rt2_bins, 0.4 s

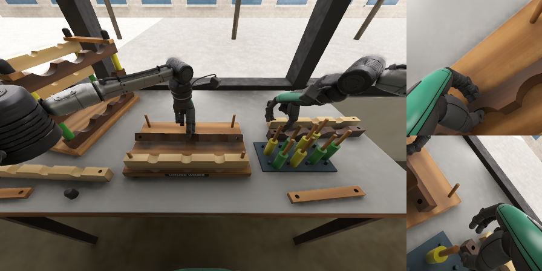R 566 -248 874, 0 0 -100, 90 43 0, 43, tips 15 17 124, 24 76 125, 6 76 125, -10 41 66, -22 39 59. L 579 49 811, -55 1 -83, -83 1 55, 17, tips 15 -30 124, 24 -61 125, 7 -62 125, -10 -43 56, -22 -41 51. Base. Head 0 30. Camera 201 0 1184, 70 0 -71, 0 -100 0

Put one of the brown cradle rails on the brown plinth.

0 128 128 128 128 128 128 140 128 128 128 128 128 128 128 128 128 128 128 128 128 128 128 137 127 130 128 86 128 182 127 134 128 128 122 128 128 122 128 128 129 129 128 128 128 128 128 128 128 128
